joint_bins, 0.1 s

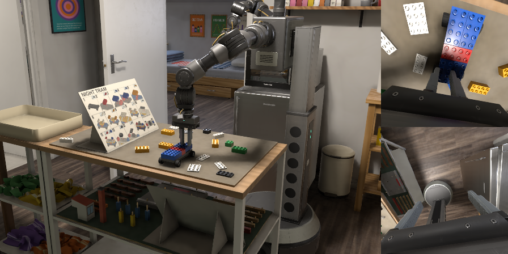R joints 118 35 -98 132 -80 22 -172, 404 -216 351, 0 0 -100, 0 -100 0, 110. L joints 84 99 -121 80 -54 7 -16, 195 747 78, 0 0 -100, 100 3 0, 25. Torso joints 822. Base. Camera -608 2130 637, 47 -83 -29, -87 -49 0

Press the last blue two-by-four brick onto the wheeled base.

128 128 128 128 128 128 128 255 128 128 128 129 128 127 129 81 128 128 128 128
